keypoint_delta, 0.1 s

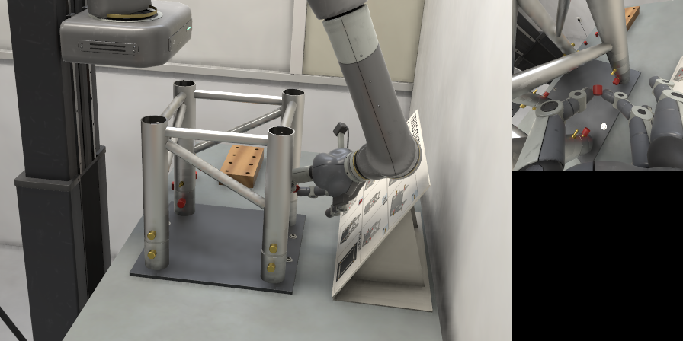R 112 624 1314, -55 57 61, 84 40 38, 13, tips 0 -19 176, 30 96 176, 0 17 178, -30 96 175. Base. Camera 775, 2 41 91, 100 -4 0

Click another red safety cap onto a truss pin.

R487514508516504510495497496t500506498i500500500m500492497r500500500 B500500500
